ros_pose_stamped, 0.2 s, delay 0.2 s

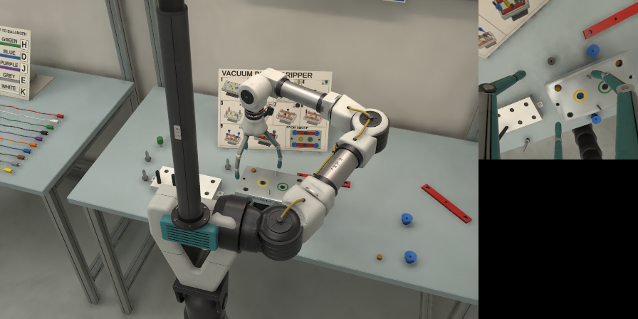R 486 -26 125, 0 0 -100, -82 -57 0, 155, tips 0 -83 199, 73 42 200, -73 42 200. Base. Camera -656 -327 1246, 70 22 -68, 28 -96 -2
pose: {position: {x: 0.4857, y: -0.0255, z: 0.1252}, orientation: {x: -0.887, y: 0.462, z: 0.001, w: 0.001}}
gripper: {position: 0.1548}
thumb: {thumb_x: 0.0000, thumb_y: -0.0833, thumb_z: 0.1994}
index: {index_x: 0.0729, index_y: 0.0420, index_z: 0.1997}
middle: {middle_x: -0.0727, middle_y: 0.0421, middle_z: 0.2000}
base: {forward: 0.0000, left: 0.0000, turn_left: 0.000}

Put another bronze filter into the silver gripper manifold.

pose: {position: {x: 0.4859, y: -0.0249, z: 0.1219}, orientation: {x: -0.841, y: 0.542, z: 0.002, w: 0.001}}
gripper: {position: 0.1197}
thumb: {thumb_x: 0.0000, thumb_y: -0.0629, thumb_z: 0.1995}
index: {index_x: 0.0562, index_y: 0.0321, index_z: 0.1998}
middle: {middle_x: -0.0578, middle_y: 0.0337, middle_z: 0.2000}
